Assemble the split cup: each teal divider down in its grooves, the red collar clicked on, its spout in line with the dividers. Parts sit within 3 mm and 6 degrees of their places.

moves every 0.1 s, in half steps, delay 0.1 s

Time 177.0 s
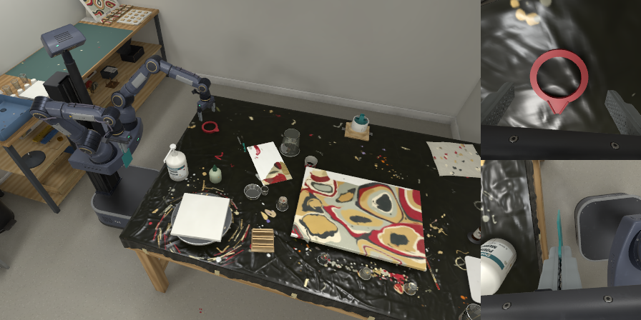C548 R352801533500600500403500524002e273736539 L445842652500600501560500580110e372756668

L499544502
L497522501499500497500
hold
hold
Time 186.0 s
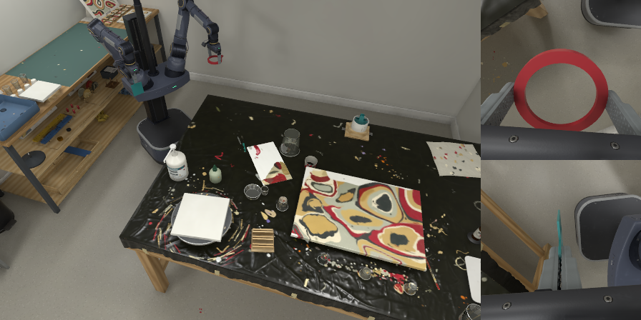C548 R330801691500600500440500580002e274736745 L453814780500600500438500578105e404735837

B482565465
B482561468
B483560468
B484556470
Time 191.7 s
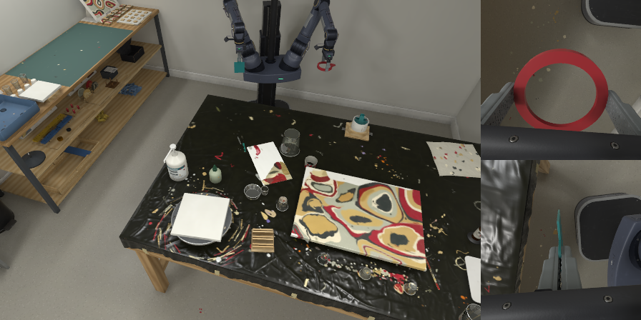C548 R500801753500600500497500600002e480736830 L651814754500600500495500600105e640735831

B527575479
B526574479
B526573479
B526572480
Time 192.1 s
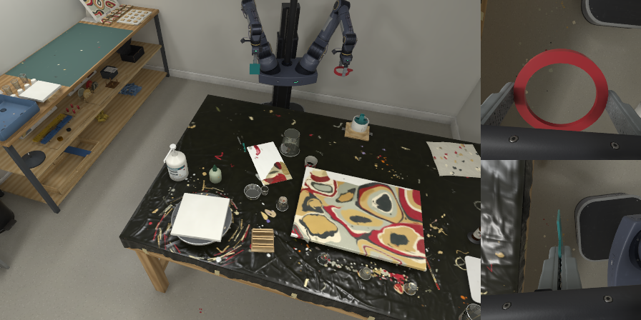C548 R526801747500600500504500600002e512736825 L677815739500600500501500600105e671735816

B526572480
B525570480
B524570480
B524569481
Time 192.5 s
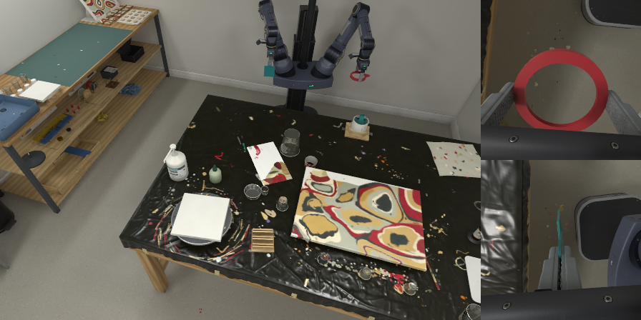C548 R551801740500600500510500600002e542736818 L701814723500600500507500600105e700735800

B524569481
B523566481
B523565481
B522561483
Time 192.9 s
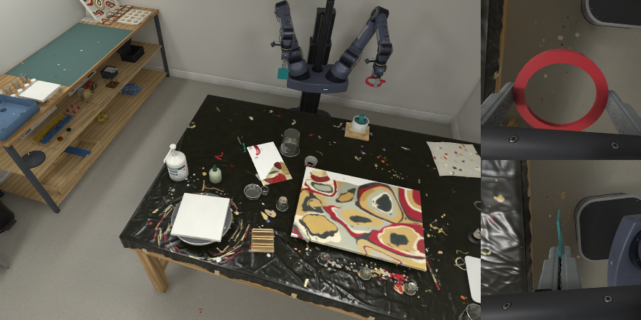C548 R575801732500600500515500599002e570736811 L724814706500600500512500599105e727735784

B521559484
B520558484
B520556484
B519553485
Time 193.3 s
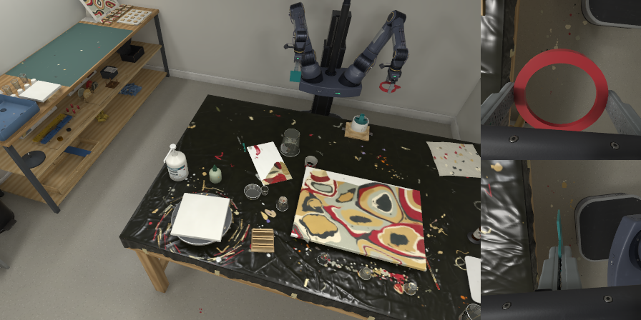C548 R595801724500600500520500598002e594736803 L742814691500600500517500599105e750735768

B518550486
B516548486
B515545487
B514542488
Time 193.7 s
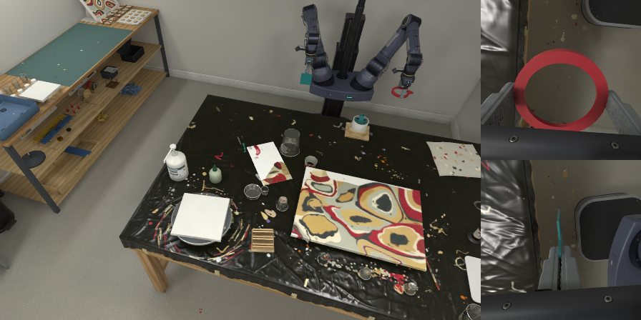C548 R611801716500600500524500597002e614736795 L757814677500600500521500598105e768735754

B514539489
B513536490
B512533491
B510530492
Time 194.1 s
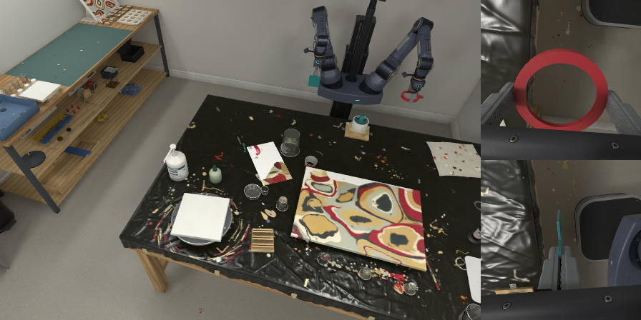C548 R624801710500600500527500596002e630736788 L768814666500600500524500597105e782735742

B509526492
B508523493
B506520495
B505517496
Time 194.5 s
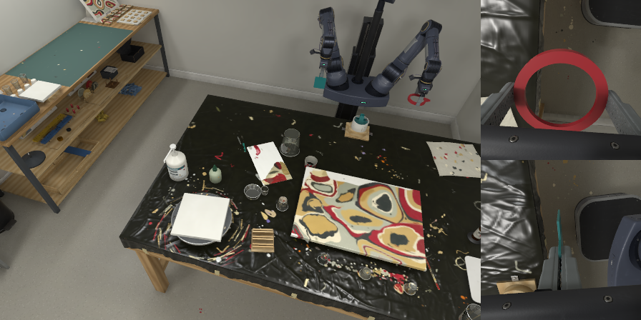C548 R632801705500600500529500596002e640736783 L775814659500600500526500596105e792735733

B504513496
B504510497
B503507498
hold
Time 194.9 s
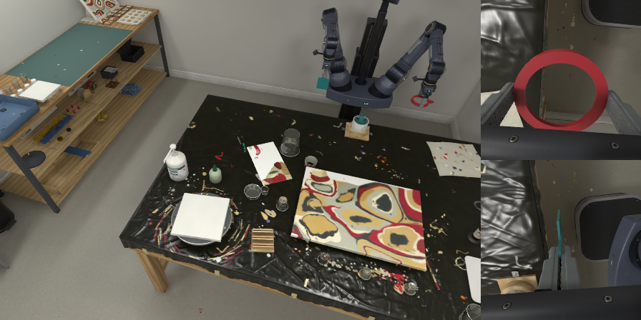C548 R636801703500600500530500595002e646736781 L779814655500600500527500596105e797735729

hold
hold
R511498490
R524498472
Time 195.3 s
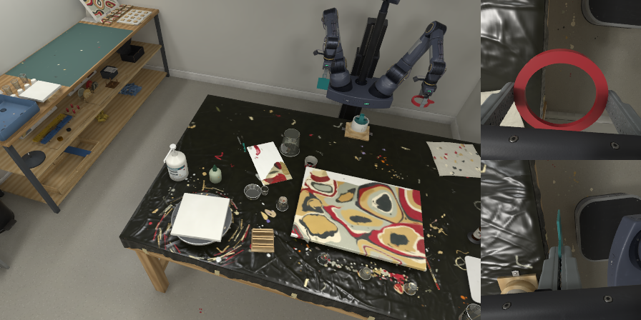C548 R636801703500600500530500595002e646736780 L779814655500600500527500596105e797735728

R539500451
R550500437
R562498421
R571498410500498500500
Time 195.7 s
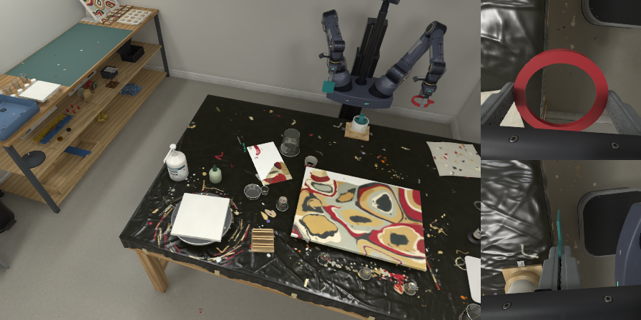C548 R645801692500600500530500595002e644735771 L779814655500600500527500596105e797735729

R577500404
R576500406498498499500
R577498404
R574498405
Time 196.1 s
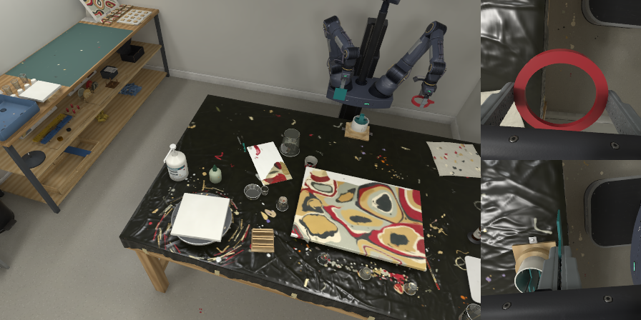C548 R660801671500600501529500596002e643736750 L779814655500600500527500596105e797735729

R574500405
R573502406497498501500
R574508409
R571514410
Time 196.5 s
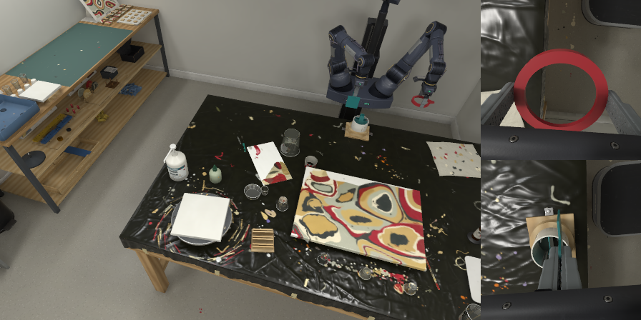C548 R676801651500600500528500596002e649741728 L779814655500600500527500596105e797735729

R561528422500500500500
R545536441
R525536466
R511530486
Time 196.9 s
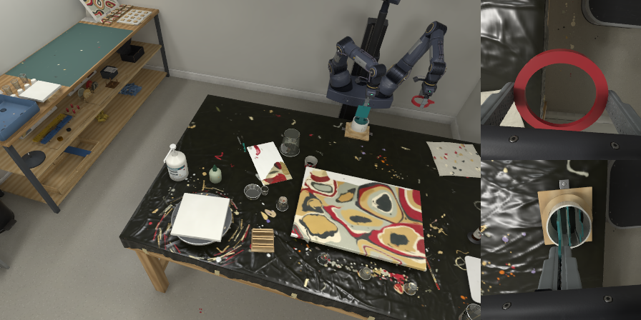C548 R688808636499600501528499596002e659750710 L779815655500600500527500596105e797735729

R503516499
R499506502
hold
hold
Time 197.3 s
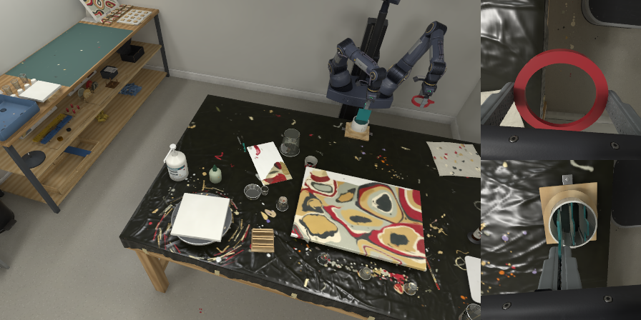C548 R689811635500600500528500596002e660752708 L779814655500600500527500596105e797735729

hold
hold
hold
R500496504
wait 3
R499512502
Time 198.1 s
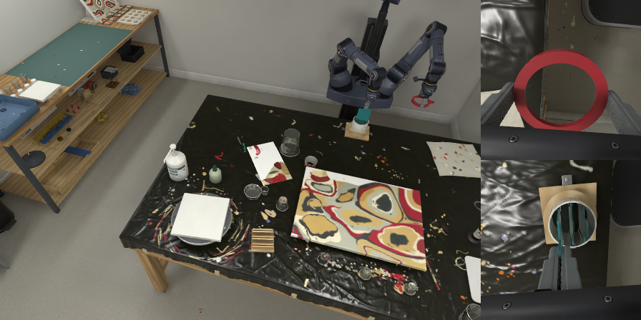C548 R689811635500600500528500596002e660752708 L779814655500600500527500596105e797735729

R500524500
R500528500
R499526502
R498524503
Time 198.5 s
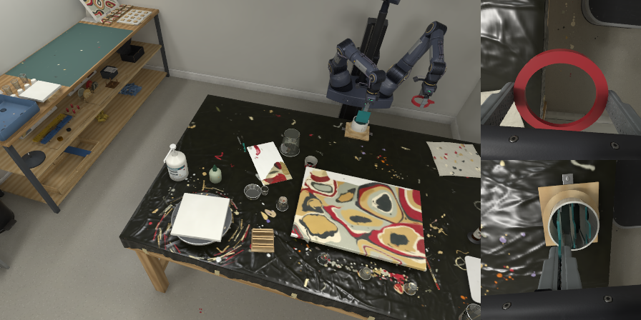C548 R689815635499600500528500596002e660752707 L779814655500600500527500596105e797735729

R499524502
R499524502
R499526502
R499528502
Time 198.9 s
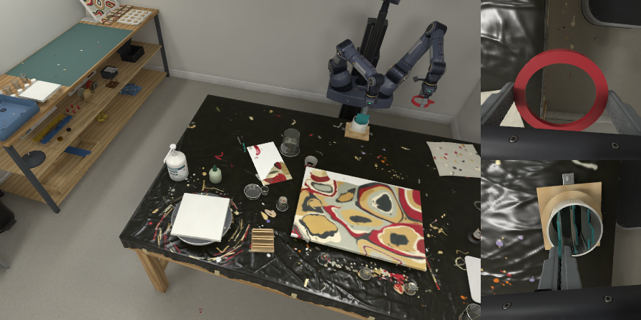C548 R689821635500600500528500596002e659753707 L779814655500600500527500596105e797735729

R499538502
R499550502
R499562502
R499554502
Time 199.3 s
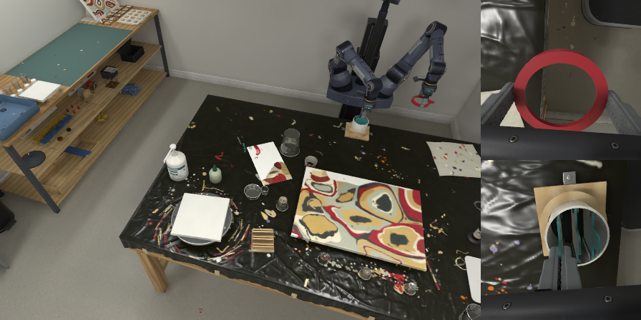C548 R689830634500600500528500596002e659754705 L779814655500600500527500596105e797735729

R499538502
R500516504
hold
hold
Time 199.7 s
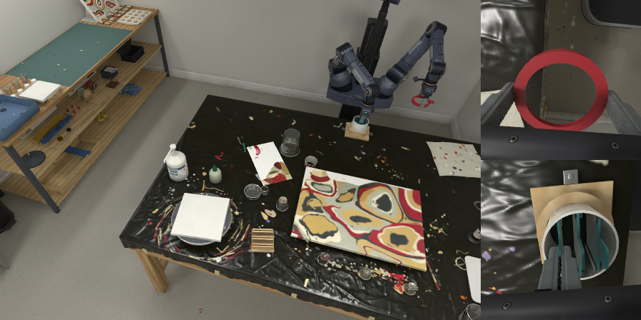C548 R689837635500600500528500596002e658756703 L779814655500600500527500596105e797735729

R499500502
hold
hold
R499500502500500500514
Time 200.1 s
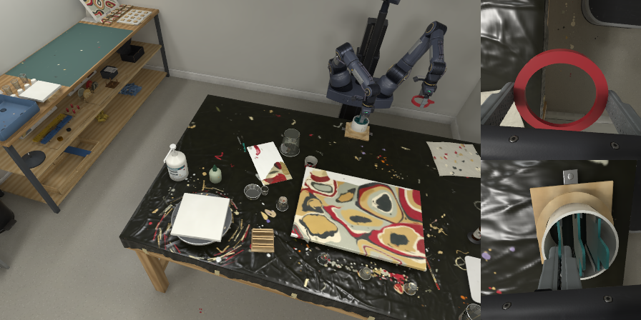C548 R689837634500600500528500596002e658756703 L779814655500600500527500596105e797735729

hold
hold
hold
hold
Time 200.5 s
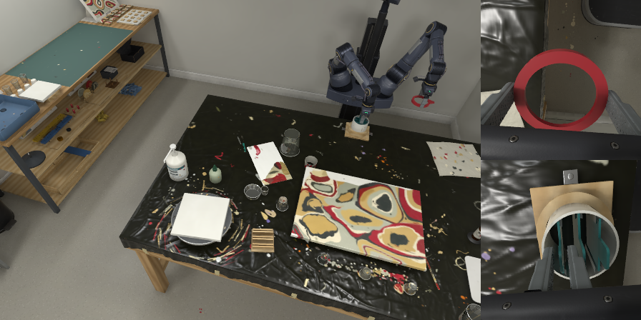C548 R689838634500600500528500596016e658756703 L779815655500600500527500596105e797735729

hold
R501486503 L490498501
R501464503 L473498498
R494438510 L448498494
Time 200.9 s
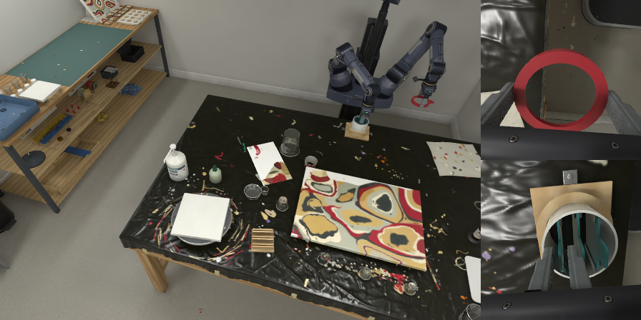C548 R689836635500600500528500596016e658756703 L778814655500600500527500596105e797735729

R480420525 L422498490
R461422549 L401498487
R437440577 L384498483
R421462595 L373498482
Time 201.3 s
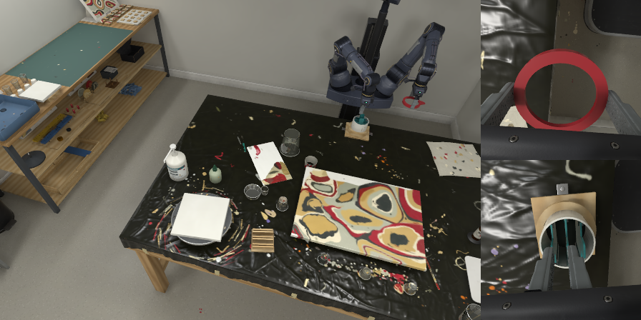C548 R684821641500600500528500596016e656750711 L761814652501600500527500596105e791734723

R416478604 L370498482
R418486605 L373500482
R418488605 L375500483
R418490605 L375500483
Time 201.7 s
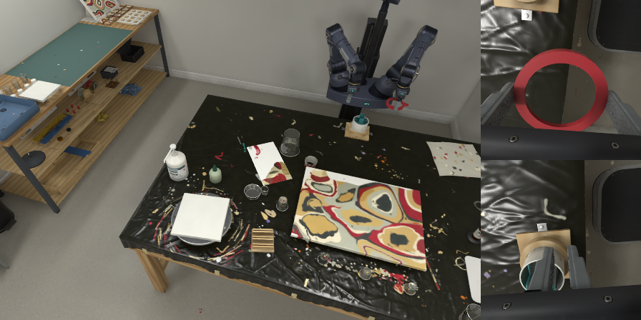C548 R666817662500600500528500596016e645740733 L734815648501600500527500596105e777734712

R418490605 L373500482
R417488606 L374504480
R419488603 L378512482
R423488601500500500500 L387524483
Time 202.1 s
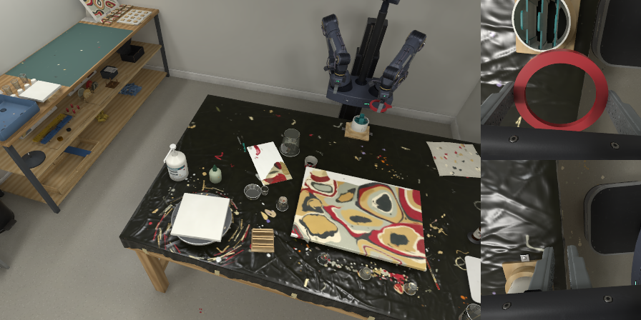C548 R649814684500600500528500596016e641736756 L708815644501600500527500596105e759737703

R427490594 L408538486
R441490579 L439542489
R458492559 L469540493
R475494534 L492526498
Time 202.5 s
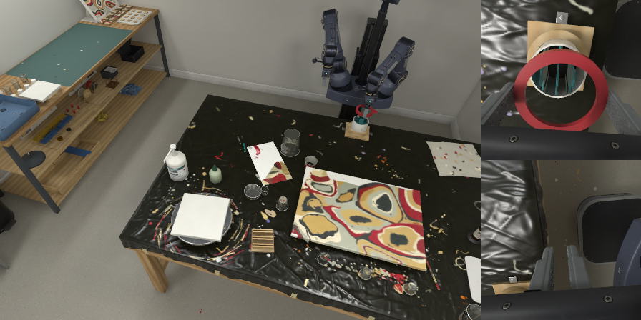C548 R635813702500600499528501596016e645735776 L690823641501600500527500596105e743744697

R491498515 L502514501
hold
hold
R502498501
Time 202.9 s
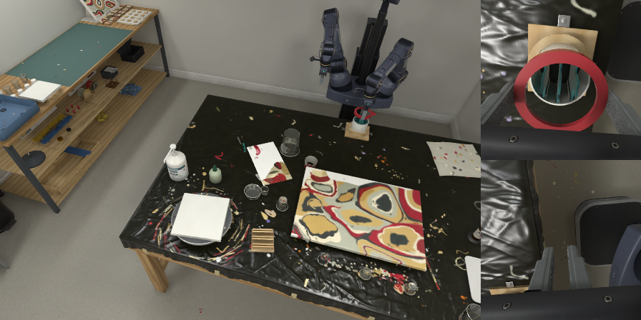C548 R633812705500600500528500596016e647735780 L690826641500600500527500596105e741745696

hold
R502498501
R503498499 L504496500
hold
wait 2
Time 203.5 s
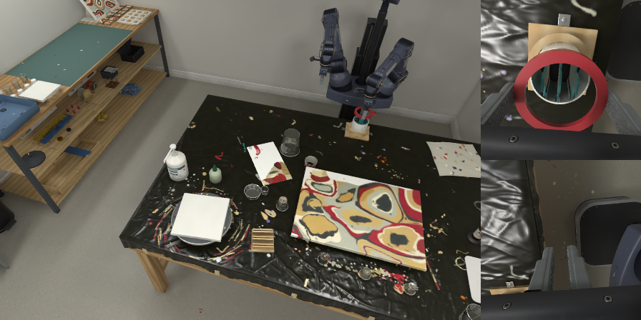C548 R633812704500600500528500596016e647735780 L690826641500600500527500596105e741745696

L502516501
L504532500
L504546500
L504548500
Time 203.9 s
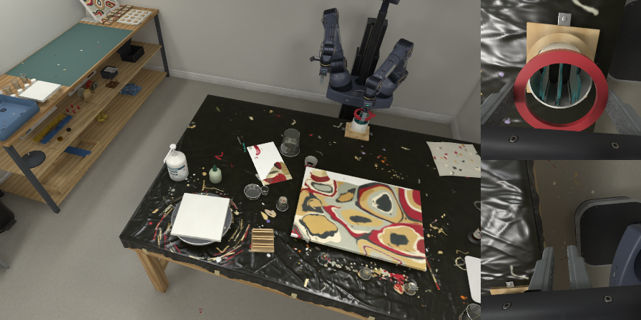C548 R633812704500600500528500596016e647735780 L690830641501600500527500596105e741746695

L502542501
L502528501
L502518501
L502514501
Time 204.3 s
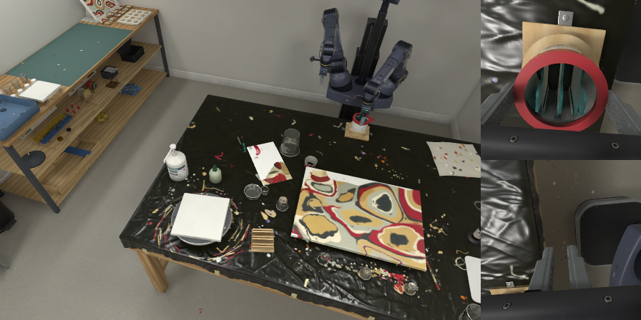C548 R633812704500600500528500596016e647735780 L690838640500600500527500596105e739747693

L502508501
hold
hold
hold
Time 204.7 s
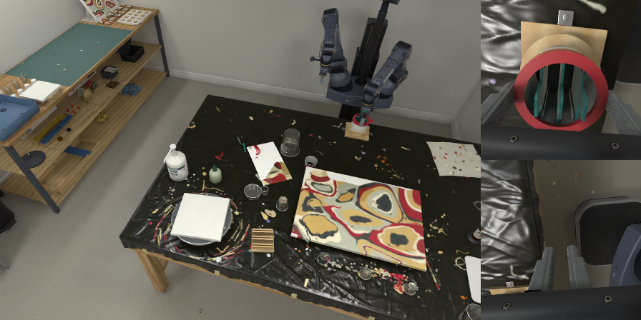C548 R633812704500600500528500596016e647735780 L690840640500600500527500596105e739748693

L502504501
L502510501
L502516501
L502520501
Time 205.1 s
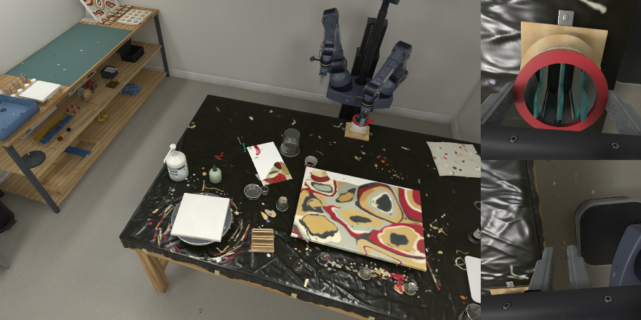C548 R633812705500600500528500596016e647735780 L690840640500600500527500596105e738748692

L502528501
L503532502
L503530502
L503526502
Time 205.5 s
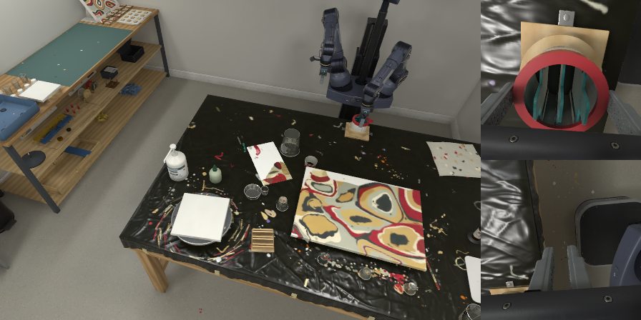C548 R633812705500600500528500596016e647735779 L690841640500600499527501596106e738748692

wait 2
L503514502
L503504502
R503498499 L503496502
L503490502
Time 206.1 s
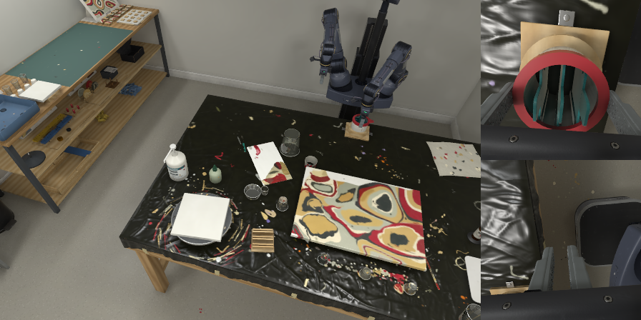C548 R633812705500600500528500596016e647735779 L690842640500600499527501596105e738749692

hold
L501492503
hold
hold
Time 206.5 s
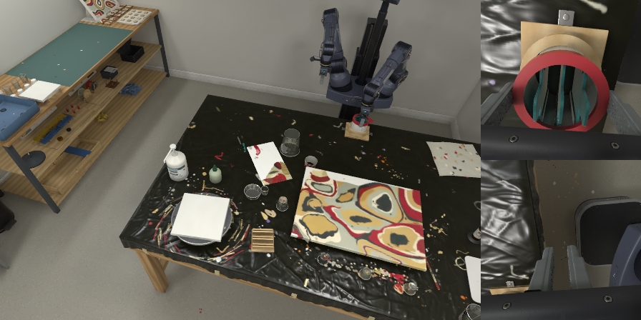C548 R633812704500600500528500596016e647735780 L690841640500600500527500596105e738748692

hold
L502504501
L502508501
L502506501
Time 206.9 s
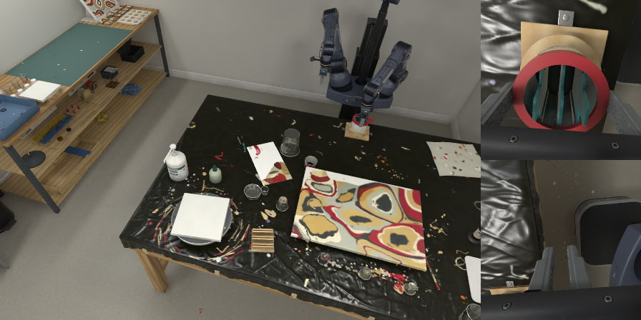C548 R633812704500600500528500596016e647735780 L690841640500600500527500596105e738748692

L502502501
hold
hold
L502502501500500500510
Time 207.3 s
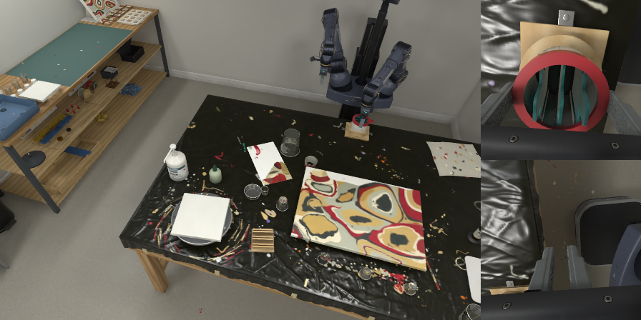C548 R633812704500600500528500596016e647735780 L690842640500600500527500596105e738748692

hold
hold
hold
hold
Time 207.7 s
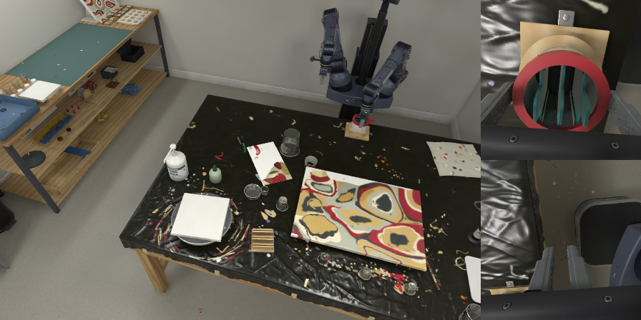C548 R633812704500600500528500596016e647735780 L690842640500600500527500596110e738749692

hold
L503486502
L502468501
L502442501
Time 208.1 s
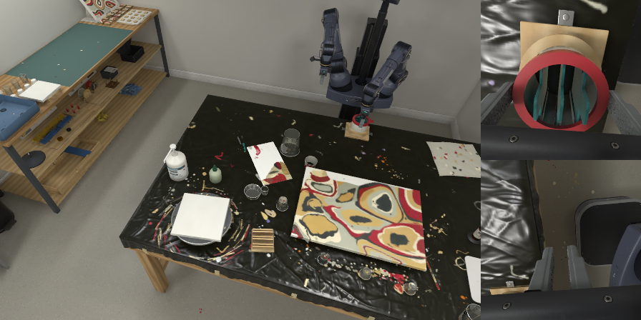C548 R633812704500600500528500596016e647735780 L690840640500600500527500596110e738748692

L504418505
L512400514
L523392528
L537408543
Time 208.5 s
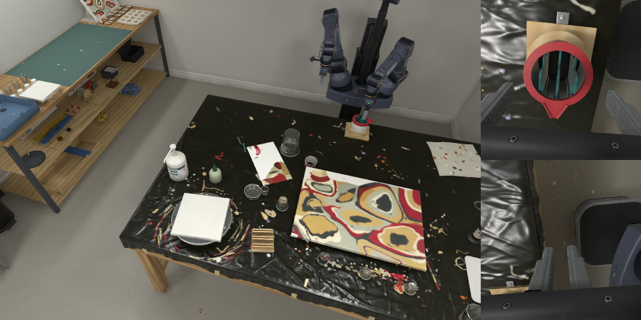C548 R633812704500600500528500596016e647735780 L692823642500600500527500596110e742744696

L549440558
L551470559
L543488549
L527498533
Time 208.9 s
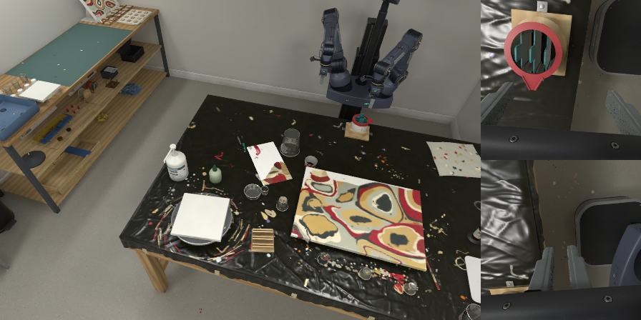C548 R633812704500600500528500596016e647735780 L701812653500600499527501596110e754736706

L512500514
L504500505
hold
hold
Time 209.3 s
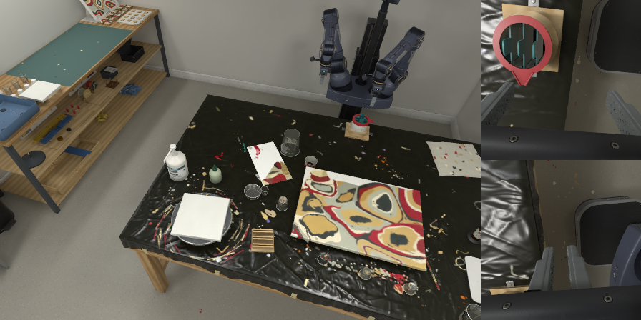C548 R633812704500600500528500596016e647735779 L703812656500600500527500596110e758735709

hold
hold
hold
hold
